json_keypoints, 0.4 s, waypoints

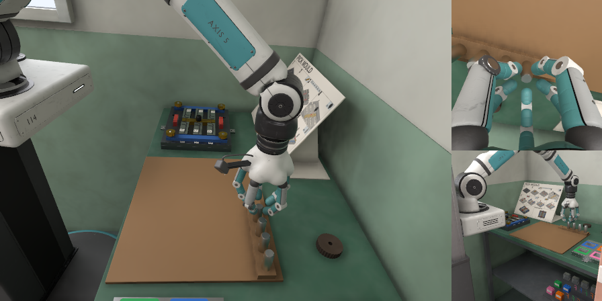R 670 -83 79, 0 0 -100, 50 86 0, 31, tips 0 -25 146, 23 -8 146, 13 18 146, -14 19 146, -22 -7 146. Base. Camera 601 -517 502, -3 83 -56, 99 9 8
{"arm": {"points": [670.9, -83.4, 199.4, 657.6, -105.6, 79.4, 683.4, -61.2, 79.3], "thumb": [0.0, -24.6, 145.9], "index": [23.0, -7.6, 145.6], "middle": [13.3, 18.3, 146.0], "ring": [-14.2, 19.1, 145.6], "little": [-22.2, -7.3, 145.8]}, "base": [0.0, 0.0, 0.000]}

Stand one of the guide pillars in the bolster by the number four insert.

{"arm": {"points": [671.2, -83.0, 180.7, 662.2, -98.4, 60.7, 680.1, -67.6, 60.7], "thumb": [0.0, -16.2, 142.5], "index": [12.2, -4.4, 140.8], "middle": [6.2, 8.7, 141.0], "ring": [-7.5, 9.8, 140.8], "little": [-11.0, -3.8, 141.0]}, "base": [-0.2, 0.0, 0.000]}
